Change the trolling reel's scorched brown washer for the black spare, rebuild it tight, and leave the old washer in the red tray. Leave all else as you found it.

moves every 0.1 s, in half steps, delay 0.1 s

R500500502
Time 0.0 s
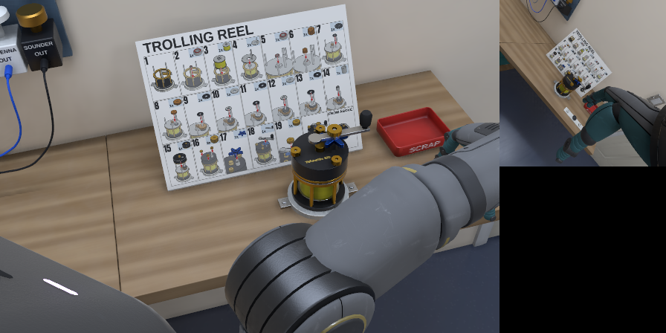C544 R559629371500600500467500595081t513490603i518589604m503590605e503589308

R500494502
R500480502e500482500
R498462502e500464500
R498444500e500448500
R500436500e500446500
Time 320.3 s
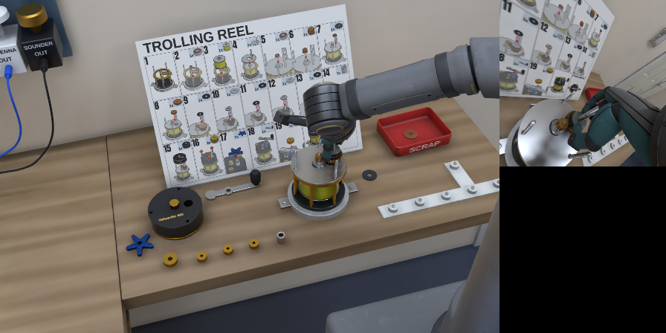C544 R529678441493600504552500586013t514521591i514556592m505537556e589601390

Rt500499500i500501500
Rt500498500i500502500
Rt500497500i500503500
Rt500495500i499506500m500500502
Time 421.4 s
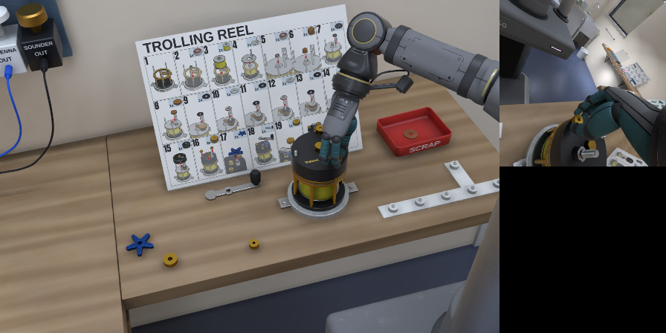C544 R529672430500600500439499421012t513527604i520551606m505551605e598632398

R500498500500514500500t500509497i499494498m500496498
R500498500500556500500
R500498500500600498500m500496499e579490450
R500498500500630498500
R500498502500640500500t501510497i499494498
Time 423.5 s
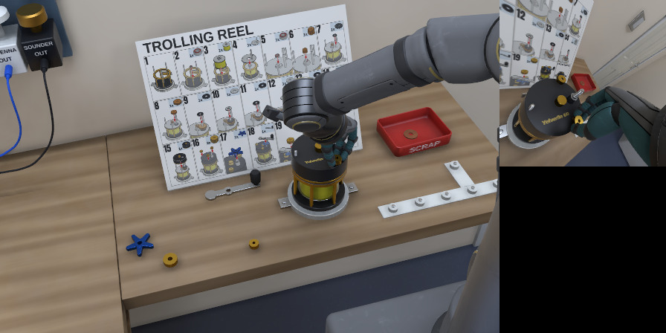C544 R529672430499600501584501555011t511526604i520549605m506551605e566587381

R502500498498624498500
R502500498498580498500
R502500498496518499500t502508498i499496499m500496499
R502500500498448498500t500501500i500499500m500499500e516482485
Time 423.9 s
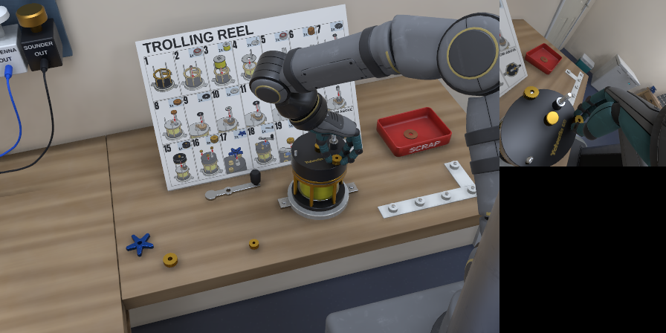C544 R528672430500600501600500494011t512527604i520550606m505551605e562594388

R502500500498396500500t499499500i500501500m500501500
R502500500500368500500t499498500m500502500
R500500500500360500500t500498499i500502499m500503499e551438426
R502500498500358498500t500498500i500503500m500503500
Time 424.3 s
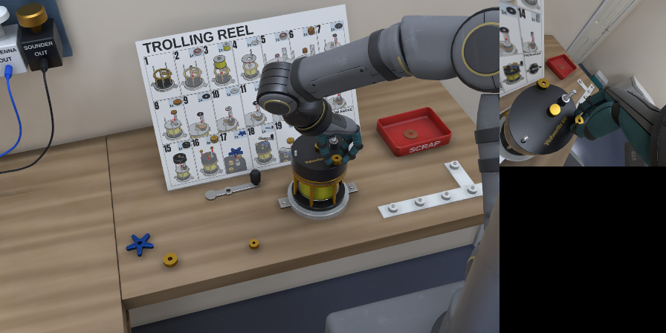C544 R528672430499600500588500548015t512525605i520551606m505553605e568585379

R502498498500358498500t500496500i500506500m500503500e551446407
R502500498500358498500
R502500498498358500500t501498500e539464411
R502502498498358500500t501500500m501501500e556486443
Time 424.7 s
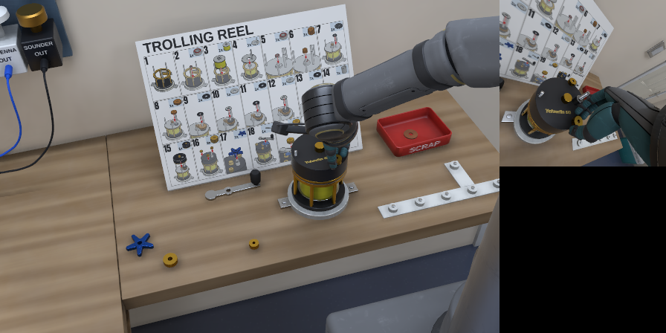C544 R528672430500600500534500594022t512522605i520555606m505556605e574579368

R502502500498362502500
R496498503501372504500m501502500
R493494509501382504500
R499494508501384504500m501502500
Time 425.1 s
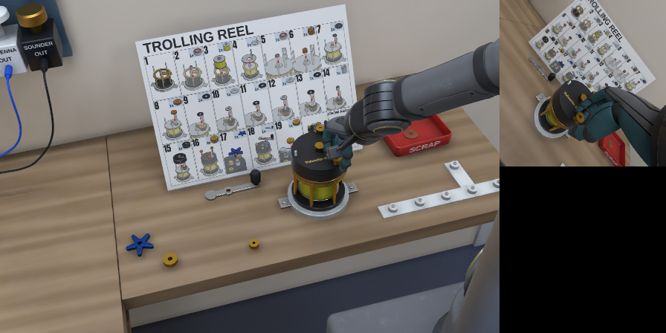C544 R529673429501600499449501586023t513521605i520557606m505556605e596584366

R503496504500382502500
R502500502500374502500m500499500
R500500500500366502500m500499500e535680582
R500502500498360502500
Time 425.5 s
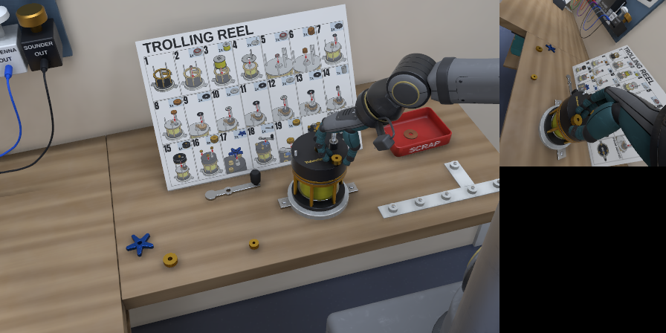C544 R529672430501600500406501534023t513522605i520557606m506557605e616616379

R500502500498356500500
R500502500500356500500t500506500i500494500m500495500e416568587
R498500500500356500500
R498498500500382500500i500494500m500495500
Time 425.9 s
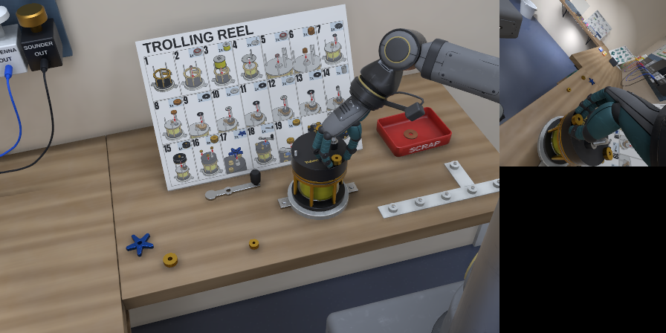C544 R529672430500600500407500463021t513522605i520556606m506556605e610629390

R498498500500426500500t500505500i500495500m500495500
Rt500506498i499497499m500498499
Rt501511496i499494498m499497498
R502498500500498498500t501516494i499493497m499495497
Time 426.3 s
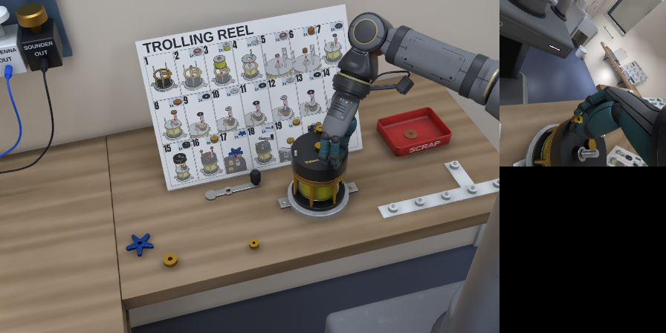C544 R529672430499600500439499421013t513526605i520551606m506551605e598632398

R500498500
Rt501515495i499491497m500494498
hold
R500498500500508500500t501510497i498494498m500496499
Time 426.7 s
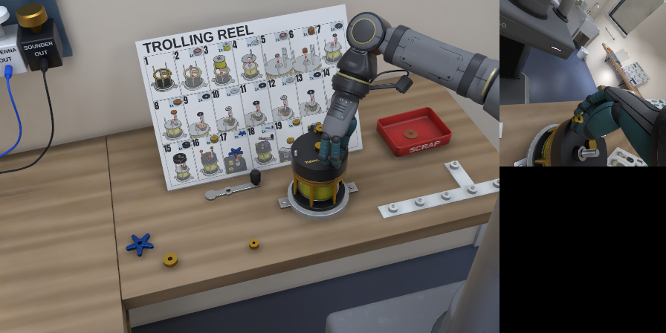C544 R529672430500600499439499421011t513528604i521551605m505550605e598632398

R500498500502544500500e537500480
R500498500502584500500
R502498500500616500500
R502498500500628500500e588462426
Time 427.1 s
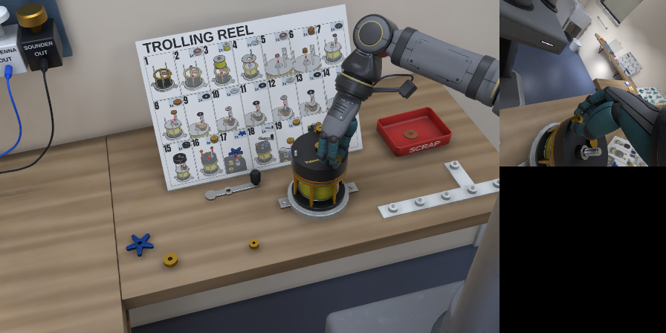C544 R529672430500600500424501435011t513527604i520551606m505550605e602631395

R500498500500632502500t501512496i499493498m500496498
R500498500500632502500t501514496i499492498m500495498
R500498500500632502500t502515495i499491497e518374420
R500498500500632502500
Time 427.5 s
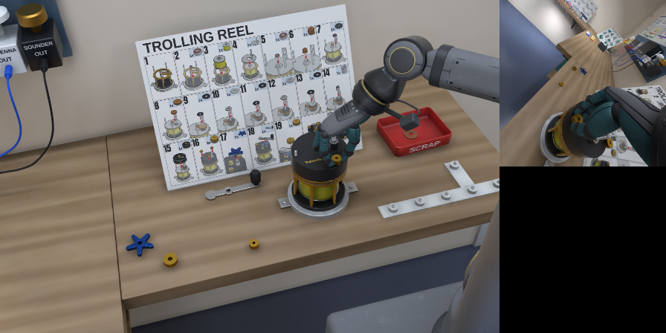C544 R529672430501600500401501514011t512528604i521551606m505550605e616616379

R498498500500626502500
R498498500501620504500e356306417
R498500500500614502500
R498500500500610502500
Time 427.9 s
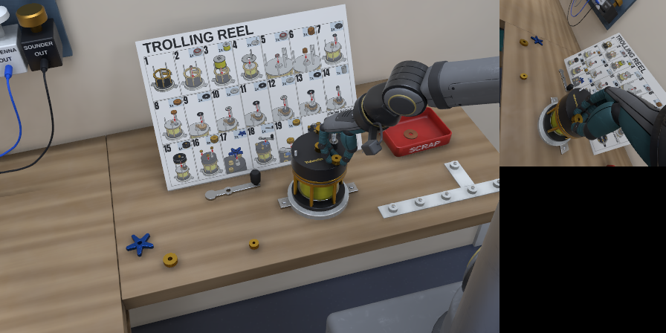C544 R529672430501600500430501571010t512528604i521550605m505550605e605592370

R498498500500614502500e343430449
R498496502502620502500
R501496504502626502500
R501496504502630500500t506514495i497492497m499493496
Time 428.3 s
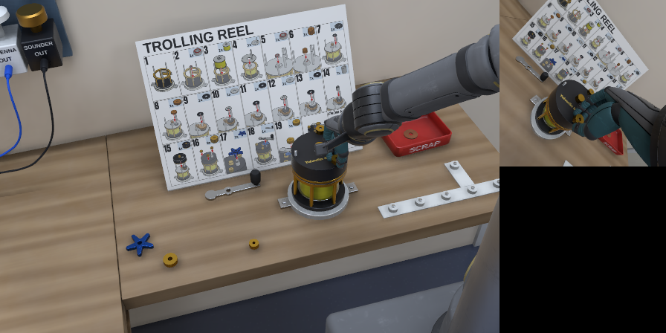C544 R529672429500600499496501600010t510528604i521550605m505551606e575576362

R501498504500634500500e468540594
R500498502500634498500
R500498502498634498500
R500498500498634498500i499493498m501496498e452564586
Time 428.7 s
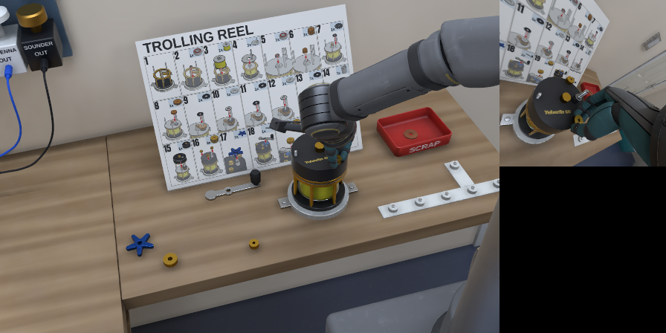C544 R529672430499600500566501575011t511527604i519549605m505550604e569583376

R500498500498634498500
R500500500498632498500
R500500500497600496500
Rt505514496i499494498
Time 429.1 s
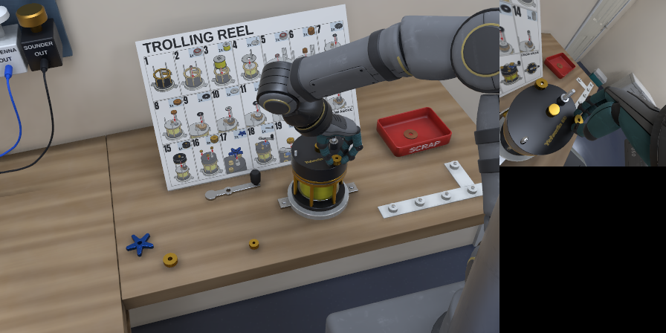C544 R529672430499600501600501508011t511527604i520550606m506551605e562593387

R500498502498486498500t502505499i499497499m500498499e504500501
R502498502498426500500t500499500i499500500m499500500
R502498502498382500500t500498500i500501500m500501500
R500498500498362500500t500498500i500502500m500502500e546440432
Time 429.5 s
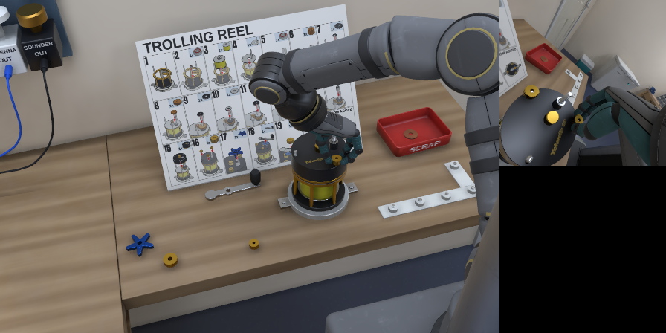C544 R529672430499600501599500517013t511526605i520551606m505552605e564590384

R500500498498358498500t500498500i500503500m501502500
R502500498500358498500t500497500i500504500m500504500
R502500498500358498500t500497500m500503500e546446402
R502500498500356500500i500502500m500501500
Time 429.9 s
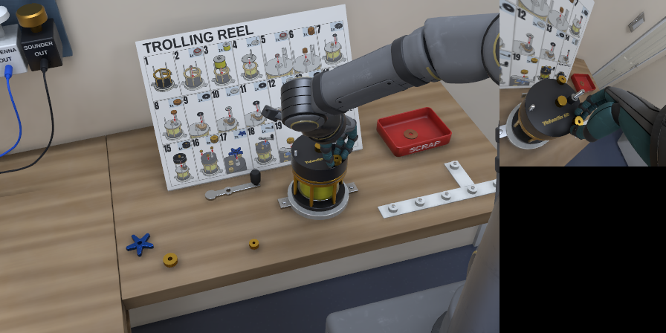C544 R528672430500600500555500584020t511522605i520554606m506555605e572580370

R501502496498356500500i500503500e539470421
R501504496498358500500t501500500i500502500m500501500e567496462
R500502498498368500500m500501500
R495496507500378502500m501504501
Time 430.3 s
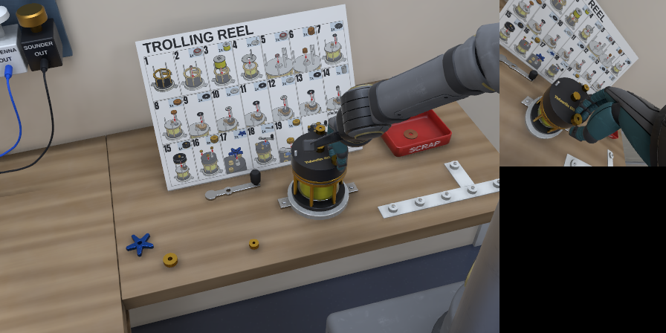C544 R529673429501600499486501599021t511521605i520556606m505553605e577576360

R495496509501388504500
R501494506501388504500
R503496504501386504500t501501500
R500498502500376502500
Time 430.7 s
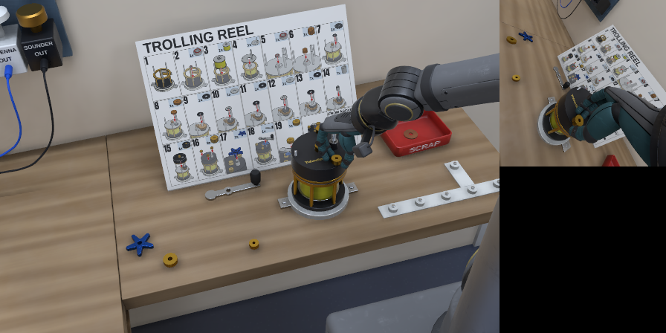C544 R529672430501600500421501561023t512521605i520557606m506557605e612602373

R500502502500366500500e524670581
R498502500500360500500
R500502500498356500500t500501500i500498500m500498500
R500502500498356500500t500505500i500494500m500494500e412560586
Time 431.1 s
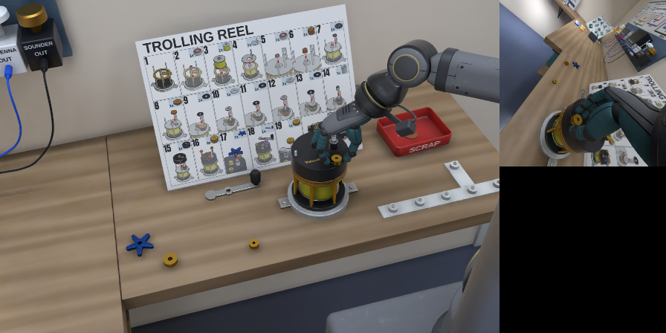C544 R529672430501600500400501500022t512522605i520557606m506557605e615623383

R498500498498358500500
R498498500500390500500t500505500i500494500m500494500
R498498500500436500500t500505500i500499500m500499500
Rt500505499i500497499m500498499
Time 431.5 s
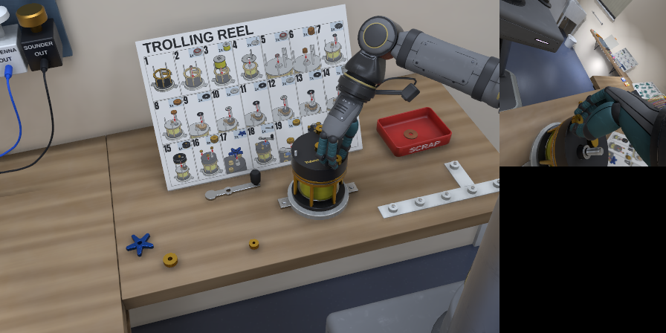C544 R528672430499600499434499425014t513526605i520552606m506551606e599631398

Rt500510497i499494498m499496498
R500498500500498498500t501515494i499491496m499493496
Ri498492497
Rt501516494i498491497m500492497
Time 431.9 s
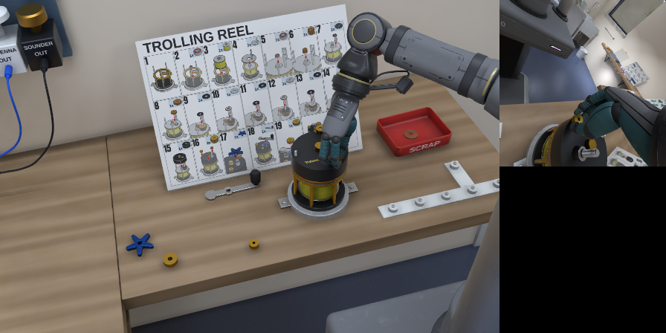C544 R529672430500600499439499421011t513527604i520551605m505550605e598631398

Rm500493498
Rt500515495
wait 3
R500496500502544500500e537502480
R500496500502588500500
